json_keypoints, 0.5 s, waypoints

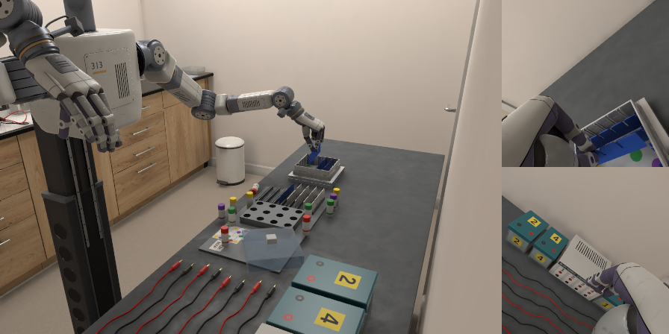R 444 -376 423, 0 0 -100, 100 0 0, 96, tips 15 -12 123, 21 106 124, 4 106 125, -13 107 122, -28 104 102. L 545 545 115, 9 8 -99, -98 -14 -11, 0, tips 15 -40 125, 17 -52 126, 7 -45 63, -10 -42 56, -22 -42 51. Base. Camera 985 -832 632, -42 82 -38, 89 45 -1
{"right": {"points": [443.7, -375.6, 542.5, 385.7, -375.6, 422.5, 501.7, -375.6, 422.5], "thumb": [15.0, -12.0, 123.1], "index": [21.1, 105.6, 124.2], "middle": [4.0, 106.3, 125.3], "ring": [-12.5, 106.7, 121.6], "little": [-28.1, 104.4, 102.2]}, "left": {"points": [534.1, 534.6, 234.1, 535.6, 543.3, 114.1, 555.3, 546.0, 116.2], "thumb": [15.2, -40.2, 124.8], "index": [17.3, -51.8, 125.8], "middle": [6.5, -44.8, 63.2], "ring": [-10.0, -42.1, 56.1], "little": [-21.8, -41.5, 50.6]}, "base": [0.0, 0.0, 0.000]}

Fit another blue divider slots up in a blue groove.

{"right": {"points": [443.5, -375.6, 542.5, 385.5, -375.6, 422.5, 501.5, -375.5, 422.5]}, "left": {"points": [533.4, 534.8, 221.1, 535.9, 540.6, 100.8, 555.5, 543.7, 103.0], "thumb": [17.0, -50.2, 121.7], "index": [18.4, -43.9, 122.6], "middle": [6.5, -44.9, 63.2], "ring": [-10.5, -41.6, 56.8], "little": [-21.4, -41.6, 50.4]}}
